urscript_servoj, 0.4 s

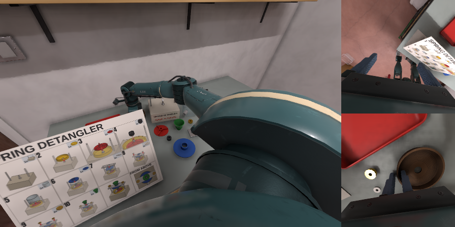R joints 71 39 -85 51 -97 75 -39, 579 -361 19, 0 1 -100, 79 -62 0, 18. L joints 132 41 -113 89 -60 98 -137, 464 230 390, 0 0 -100, 0 -100 0, 110. Torso joints 455. Base. Head -51 41. Camera 82 -65 550, 47 -58 -66, -78 -63 0
servoj([1.2310, 0.6726, -1.4784, 0.8878, -1.6963, 1.3042, -0.6888]) # right
rq_move(214) # right
servoj([2.3065, 0.7242, -1.9671, 1.5544, -1.0409, 1.7032, -2.3849]) # left
rq_move(0) # left
set_torso([0.455])
set_base([0.000, 0.000, 0.0000])
set_head([-0.8928, 0.7235])

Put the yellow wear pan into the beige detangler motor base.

servoj([1.2621, 0.7013, -1.4747, 0.9398, -1.6949, 1.3419, -0.6668]) # right
rq_move(212) # right
servoj([2.3075, 0.7252, -1.9670, 1.5564, -1.0409, 1.7030, -2.3841]) # left
set_base([0.000, 0.000, -0.0001])
set_head([-0.8901, 0.7224])
